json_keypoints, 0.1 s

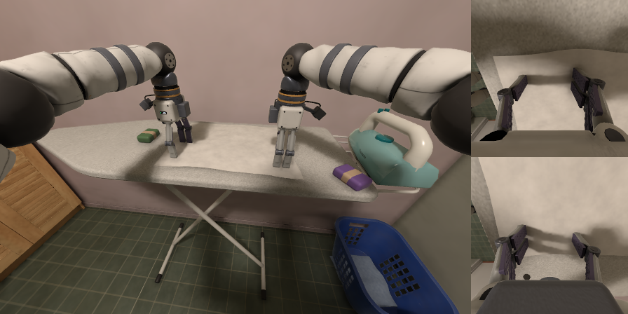R 546 -98 895, -1 1 -100, 100 -7 -1, 81. L 567 212 897, 0 0 -100, 100 -7 0, 80. Camera 153 6 1153, 82 6 -57, 7 -100 0
{"right": {"points": [546.7, -98.3, 1015.2, 495.8, -94.2, 895.5, 596.1, -101.1, 894.9]}, "left": {"points": [566.9, 211.8, 1017.2, 616.8, 208.3, 897.2, 517.1, 215.4, 897.2]}}

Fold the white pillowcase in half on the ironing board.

{"right": {"points": [541.6, -97.6, 1012.2, 490.8, -93.4, 892.5, 591.0, -100.4, 891.9]}, "left": {"points": [561.9, 211.5, 1014.2, 611.8, 207.5, 894.2, 512.1, 215.5, 894.2]}}
